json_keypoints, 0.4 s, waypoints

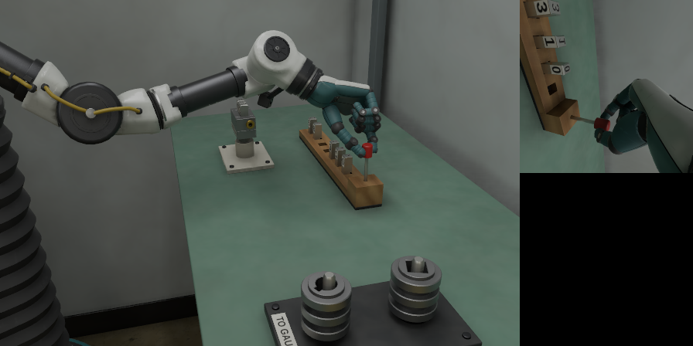R 608 -570 108, -7 -71 -70, 100 -10 0, 5, tips 15 31 124, 16 59 125, 7 44 67, -10 40 60, -21 40 54. Base. Camera -2 -1071 452, 54 71 -45, 78 -62 -4
{"arm": {"points": [616.2, -485.6, 192.4, 595.3, -569.2, 108.0, 620.4, -571.7, 108.0], "thumb": [15.0, 31.3, 124.0], "index": [15.7, 58.8, 125.2], "middle": [6.6, 44.2, 67.4], "ring": [-9.7, 40.1, 59.6], "little": [-21.1, 39.9, 54.3]}, "base": [0.0, 0.0, 0.000]}

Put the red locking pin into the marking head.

{"arm": {"points": [607.1, -482.7, 244.6, 589.5, -557.0, 151.4, 609.4, -559.4, 151.8], "thumb": [16.8, 44.9, 119.6], "index": [18.7, 44.8, 120.4], "middle": [6.6, 44.2, 63.7], "ring": [-9.7, 41.3, 57.5], "little": [-21.2, 41.0, 51.8]}, "base": [-0.1, 0.0, 0.001]}
